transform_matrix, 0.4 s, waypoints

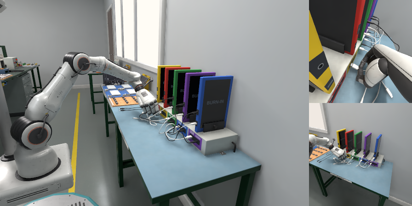R 723 119 22, 35 -8 -93, -12 -99 4, 0, tips 24 56 155, 26 74 157, 9 64 88, -15 61 79, -32 59 72. Base. Camera 187 -812 452, 47 83 -30, 88 -48 2
matrix: 0.928 -0.124 0.351 0.723 -0.102 -0.991 -0.083 0.119 0.358 0.041 -0.933 0.022; gripper: 0.000; thumb: 0.024 0.056 0.155; index: 0.026 0.074 0.157; middle: 0.009 0.064 0.088; ring: -0.015 0.061 0.079; little: -0.032 0.059 0.072
base: 0.000 0.000 0.000

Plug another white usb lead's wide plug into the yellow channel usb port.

matrix: 0.928 -0.124 0.352 0.724 -0.101 -0.991 -0.083 0.122 0.359 0.041 -0.932 0.026; thumb: 0.026 0.068 0.149; index: 0.028 0.063 0.150; middle: 0.009 0.064 0.089; ring: -0.014 0.061 0.080; little: -0.031 0.059 0.072
base: 0.001 0.000 0.000
